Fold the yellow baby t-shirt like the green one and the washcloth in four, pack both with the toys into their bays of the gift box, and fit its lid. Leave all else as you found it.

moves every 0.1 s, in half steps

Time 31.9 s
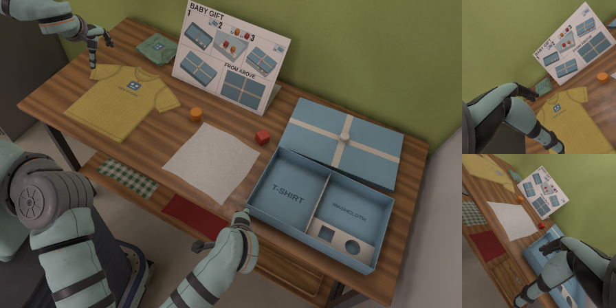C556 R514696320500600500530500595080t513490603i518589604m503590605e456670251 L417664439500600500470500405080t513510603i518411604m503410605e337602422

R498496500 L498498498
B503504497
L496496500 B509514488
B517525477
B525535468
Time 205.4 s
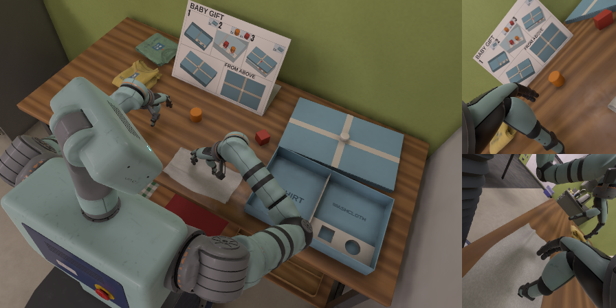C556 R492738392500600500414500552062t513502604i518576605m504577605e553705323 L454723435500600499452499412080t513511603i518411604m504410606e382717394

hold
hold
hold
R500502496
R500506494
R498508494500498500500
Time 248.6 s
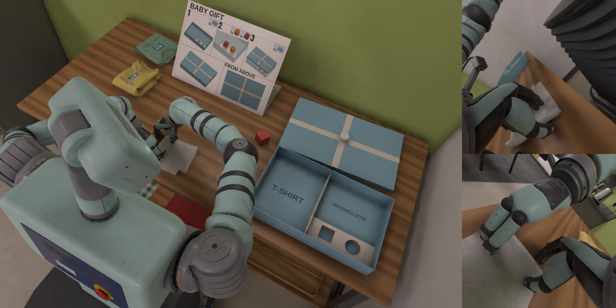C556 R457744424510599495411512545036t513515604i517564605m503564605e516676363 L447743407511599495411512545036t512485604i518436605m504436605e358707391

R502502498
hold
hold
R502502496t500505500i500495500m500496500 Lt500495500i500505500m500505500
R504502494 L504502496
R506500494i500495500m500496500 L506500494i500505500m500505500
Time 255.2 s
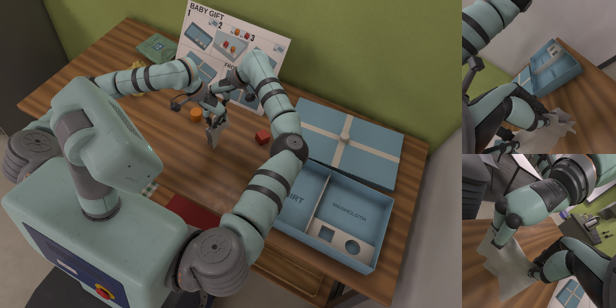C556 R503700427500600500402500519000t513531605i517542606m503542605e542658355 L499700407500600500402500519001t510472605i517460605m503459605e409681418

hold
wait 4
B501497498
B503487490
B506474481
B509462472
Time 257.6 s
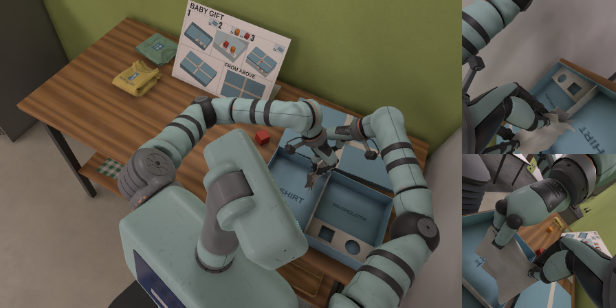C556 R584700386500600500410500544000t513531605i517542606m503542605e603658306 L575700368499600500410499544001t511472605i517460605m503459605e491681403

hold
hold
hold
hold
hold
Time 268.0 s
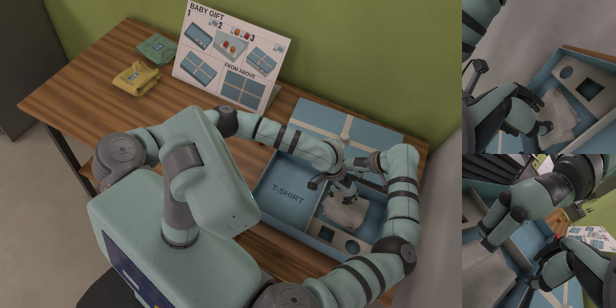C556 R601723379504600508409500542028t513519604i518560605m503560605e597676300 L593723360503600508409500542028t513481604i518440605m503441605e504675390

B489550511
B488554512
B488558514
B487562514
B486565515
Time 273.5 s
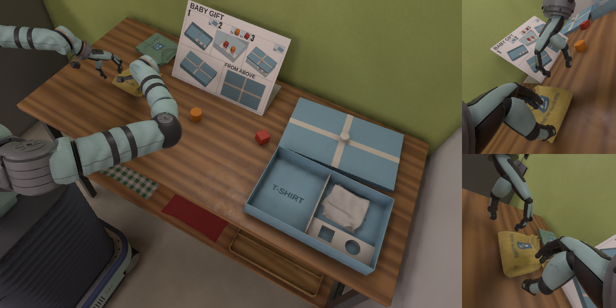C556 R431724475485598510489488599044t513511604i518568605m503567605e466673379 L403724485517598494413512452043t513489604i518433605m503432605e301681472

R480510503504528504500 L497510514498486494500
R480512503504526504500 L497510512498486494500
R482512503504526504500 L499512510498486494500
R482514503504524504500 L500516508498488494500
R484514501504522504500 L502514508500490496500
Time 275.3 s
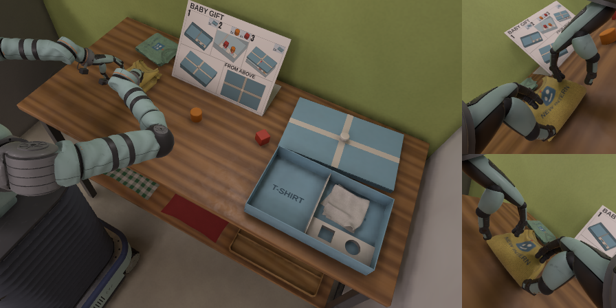C556 R423733478485596523531482593044t513511604i518568605m503567605e460688381 L403733490527596496427518434043t513489604i518433605m503432605e301690468

R498512502e496498508 L498512500
R498516502e494500508 L498514500
R496514502e492508506 L498516500
R496514502e490510505 L498516500
R498516502498500500500e490510505 L498516498
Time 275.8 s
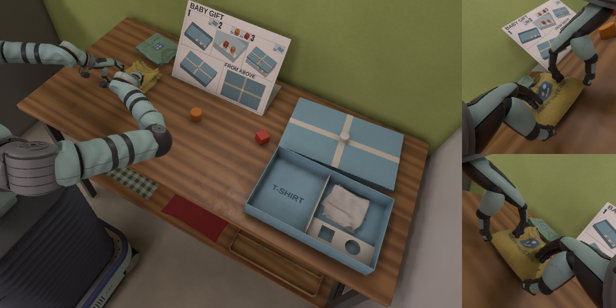C556 R423738479485596523531482593044t513511604i518568605m503567605e458689382 L403738491527596496427517434043t513489604i518433605m503432605e301692467

R498516500 L498514498
R496514500 L498512498
R498508502 L498508500
R498502500
L500498498
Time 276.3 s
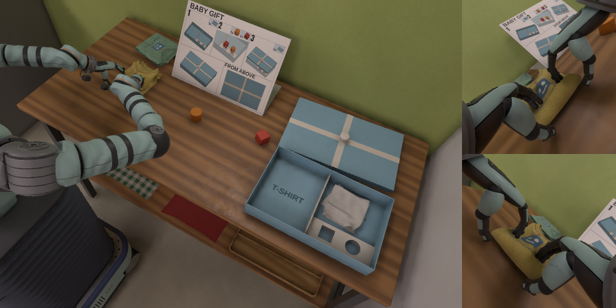C556 R422741480485596522531483594044t513511604i518568605m503567605e456691383 L403741491527596496427517434043t513489604i518433605m503432605e301694466

hold
Rm500501500
Rm500501500
Rm500501501
R500498500
Rm500500501
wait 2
R498498498 L498498498
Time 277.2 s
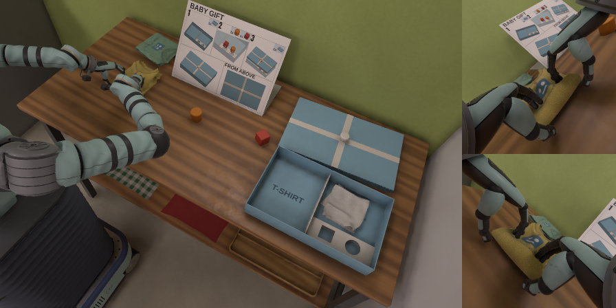C556 R422742480485596522531483594044t513511604i518568605m504568606e456691383 L403741491527596496427518434043t513489604i518433605m503432605e301694466

R498500498 L498500498
L500500498
R498500500m500499499 L500500498
hold
L500500498
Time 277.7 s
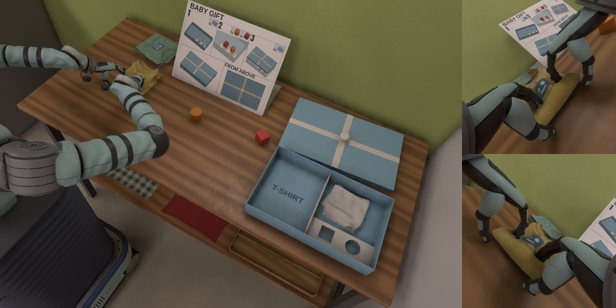C556 R422742480485596522531483594044t513511604i518568605m504568605e456692383 L403742491527596496427518434043t513489604i518433605m503432605e301694466

R498500498i500500501
hold
R500500500 L500500498
R498500500
R498500498
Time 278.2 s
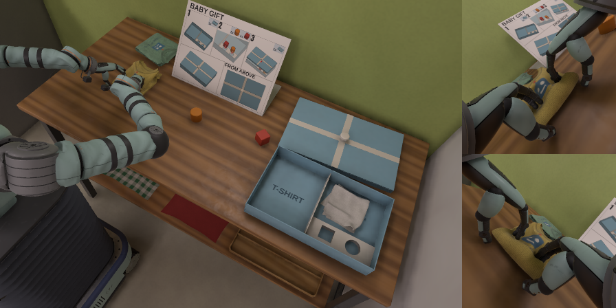C556 R422742480485596522531483594044t513511604i518567606m504567605e456692383 L403743491527596496427518434043t513489604i518433605m503432605e301695466

Ri500500499
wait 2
R498500500m500500501 L500500498m500499501
hold
R498500498 L500500498
R498502498i500501500
Rm499501500 L500502498
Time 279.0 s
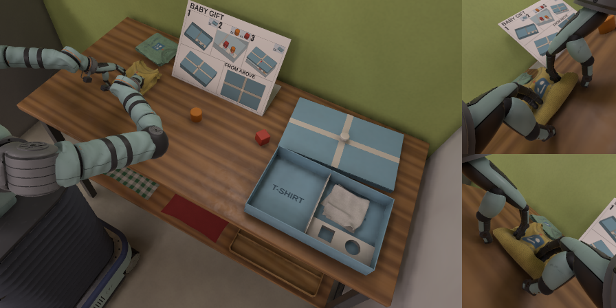C556 R422743480486596523531483594044t513511604i517568605m503568605e456692383 L403743491527596496427518434044t512489604i518433605m503432606e302695466

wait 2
R500502500
Ri501500501 Lt501500501
Rm500500501
R500502498 Lm500500499
Rm501500501
hold
Lt501501500
Ri500500499m500501500 Lm500500501
R500504502t500505501i500494500m500494500 L502502500t501495500i500505500m500504501
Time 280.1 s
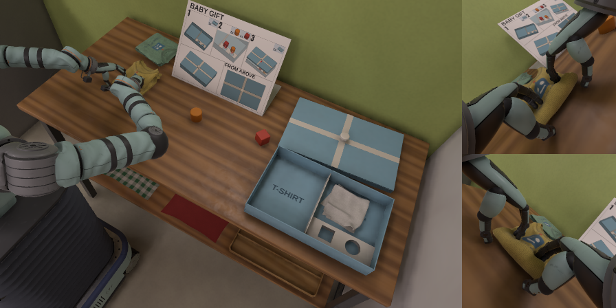C556 R422743480485596523531483594044t513511604i518567605m504567605e455692383 L403743491526596496427517434043t512489605i518433605m503432605e302695466

R500502504 L504502502t500495500
R500502504t500505500i500495500 L504500502t500495500i500505500m500505500
R502502504t500505500i500494500m500495500 L504500502t500495500i500505500m500505500
R502502504t500505500i500494500m500495500 L504500502t500495500i500505500m500505500
R500502504i500494500m500495500 L504500502t500495500i500505500m500505500
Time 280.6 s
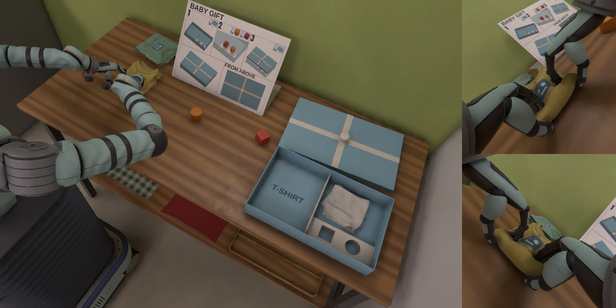C556 R422743482485596523531483594028t513518605i518559606m504560605e455692384 L405743492527596496427518434029t513482605i518441605m503439605e303695466

R500502504t500505500i500493500m500495500 L506500504t500495500i500505500m500505500
R502502504t500505500i500493500m500495500 L506500504t500494499i500505500m500504500
R502502504t500505499i500493499m500495500 L504502502t500494500i500505500m500504501
R500504504t500505499i500492499m500496500 L504502502i500505500m500504501
R500504504t500505499i500493499m500496500 L504502502t499496500i500505500m500504501
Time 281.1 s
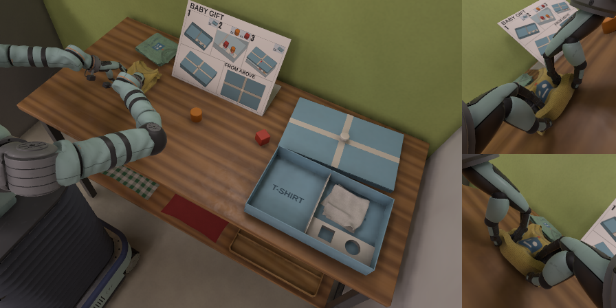C556 R423742484485596523531483594016t513524604i518552606m504553605e454691385 L406743493527596496427518434016t513476605i518448605m503446605e305694466

R502504504t499504500m500496501 L506502502t499494500i500505500m500504501
R502504506i500494499m500496500 L506502504t499493499i500506500m500504500
R502504506t499504500i500494500m500496501 L504502504t499493499i500506499m500504500
R502502504t499506500m500496500 L504502504t499492499i499507499m500504500
R502502506t499502500i500494500m500496501 L506504504t499497499i499507499m500504500
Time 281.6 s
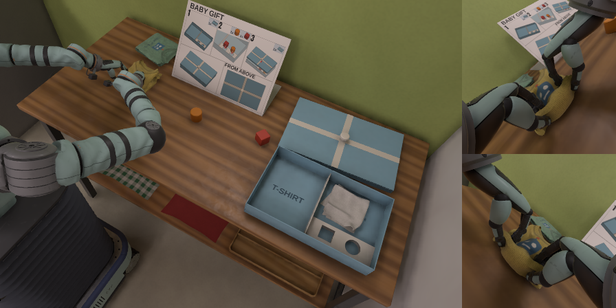C556 R423742485485596522531483594010t513524606i518546606m504547605e453691387 L408742495527596496427518434007t513473605i518454606m503452605e307694466

Ri500493498m500495500 L504504502m500504500
R502502502i499493498m500495500 Li500507498m500504500
Rt500504499m500495500 Li500507498m500504500
Ri499500500m500495500 Li500502499m500504500
Rt500509498i500499499m500499499 Lt500491498i499504499m500501500
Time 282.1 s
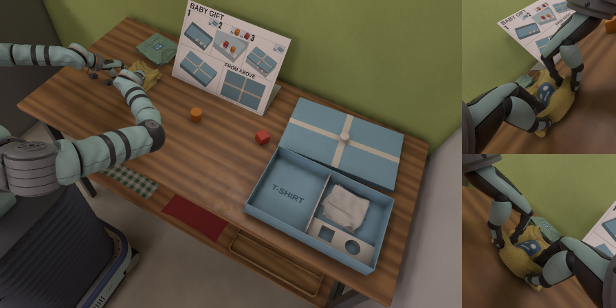C556 R424742486485596522531483594009t513521606i518542606m504543606e453690387 L408742495527596496427518434007t513476605i518458606m503455605e307693466

Rt500517496i499494498m500497498 Lt501482495i498510496m500504498
Rt501524492i499488495m500494496 Lt502474491i498514494m501506497
Rt502528490i498484493m500492496 Lt502473490i498515493m501507497
L498504500
Lt502473490i497515493m500507497
Rt502527490i497485493m501491496
Lt502473489
Li496516492m500508496
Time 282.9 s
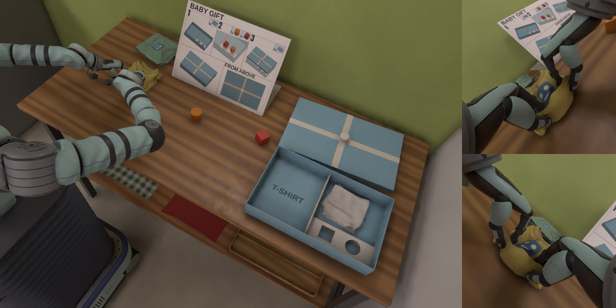C556 R424742486485596522531483594005t514525605i518541605m504543605e453690387 L408742495527596496427518434003t514473605i520458605m504456605e307693466

R500498498 L500498500
R500490498 L500490502500500502500
R502482500 L498480502498500502500
R502472498498498500500 L498470500498500502500
R500460496 L500460498
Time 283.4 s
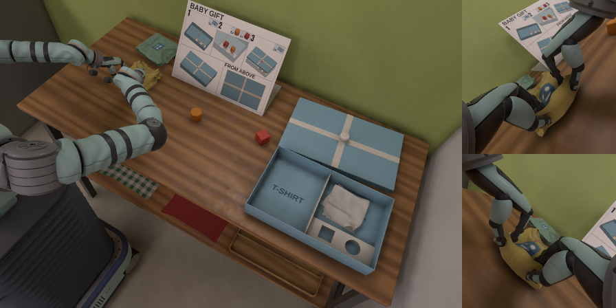C556 R424739486485597521530484594004t514525605i518541605m504543606e454688387 L408739496525597495427516434003t513473605i519458606m504456605e307691467

R500452496498500500500 L500454498498500502500
R502448496496500502500 L498448498498498504500
R502446496 L498444498498498504500
R502444496498498502500 L502442498496500502500
R504440496496498500500 L502440496496500502500
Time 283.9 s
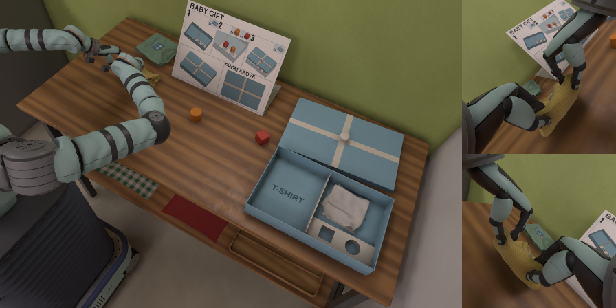C556 R425726485484597519530486594004t514525605i518541605m504543606e458681388 L408727495524597494427513433003t513473605i519458606m504456605e307684470

R504440494496498500500e510458507 L502440492498498504500
R504442492496498502500 L503442490498498504500
R507448490 L505446490
R511452487498498502500 L509452488498498502500
R519456483498496502500 L519456483
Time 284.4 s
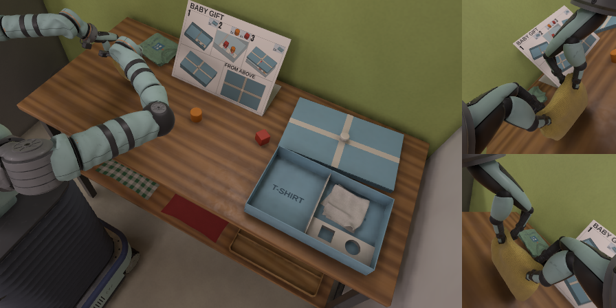C556 R427710483483597516528489595004t514525605i518541605m504542606e461671387 L410710494521597491428510432003t513473605i519458606m504456605e309675472

R529458478 L527458478500498502500
R536462472498498500500 L536464472500496502500
R542466470498498500500 L542466468
R544472470498496500500 L544470466498498500500
R546476469 L542476466
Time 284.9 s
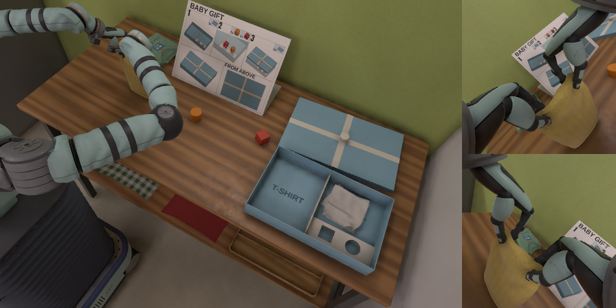C556 R437701477482597514526491596004t514525605i518541605m504542606e468665379 L420701486520598491429508430003t513473605i519458606m504456605e320670471

R544480470500498500500 L540482468500498500500
R542484472500496500500 L540484470502496500500
R542486470 L542484470
R542486470498498500500 L540488468500498500500
R542488472 L538490470500498498500e541486482
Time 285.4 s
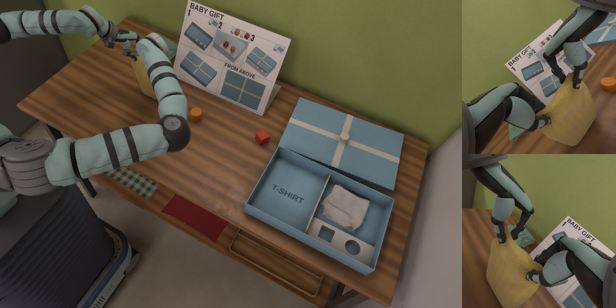C556 R450697469482597513523491597004t514525605i518541605m504542606e473663369 L432698478520598491431508428003t513473605i519458606m504456605e333667467

R538492474500498500500 L536492474500498498500e539488480
R531494478 L531492478500498500500
R525494483500498500500 L525492479500498500500
R519496487 L517496485
R513496489 L511496489
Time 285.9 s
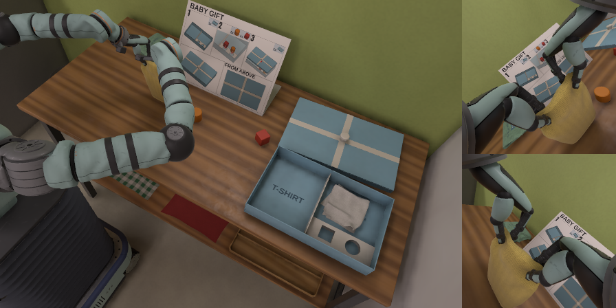C556 R459696463481597513522491597004t514525605i518541605m504542606e475662362 L441697472520598491432507427003t513473605i519458606m504456605e342664462

L504496494502498498500
R498496498
hold
hold
hold
